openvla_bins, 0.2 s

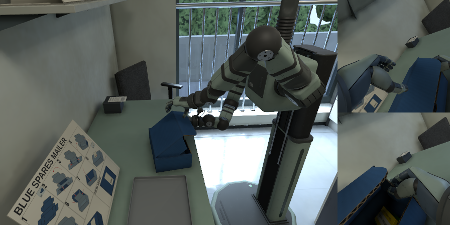R 7 51 1136, -85 32 -42, -52 -40 75, 0, tips 13 33 103, 19 44 106, 3 45 105, -10 43 103. L 36 -1 990, -23 66 72, 86 48 -17, 60, tips 13 -3 105, 18 -76 105, 3 -75 105, -10 -76 102. Base. Camera 693, -2 -88 -48

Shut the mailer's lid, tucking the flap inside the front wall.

128 128 129 128 128 128 0 128 128 128 128 128 128 128 128 128 128 128 128 131 135 146 128 128 128 191 128 128 128 128 128 128 128 128 128 128 128 128 128 128 128
